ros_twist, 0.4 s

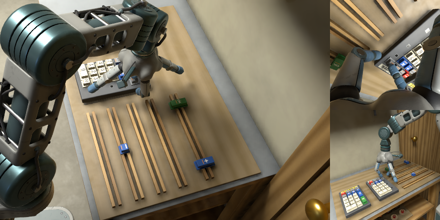R 477 315 58, -3 16 -99, -23 96 17, 30, tips 0 -25 158, 124 0 139, 0 25 156, -124 0 139. Camera 406 -337 865, 14 56 -82, 99 -10 10

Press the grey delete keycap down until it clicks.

twist: {linear: {x: -0.019, y: -0.076, z: 0.050}, angular: {x: -0.07, y: -0.02, z: 0.00}}
gripper: {position: 0.031}
thumb: {thumb_x: 0.000, thumb_y: 0.000, thumb_z: 0.000}
index: {index_x: 0.000, index_y: 0.000, index_z: 0.000}
middle: {middle_x: 0.000, middle_y: 0.000, middle_z: 0.000}
ring: {ring_x: 0.000, ring_y: 0.000, ring_z: 0.000}
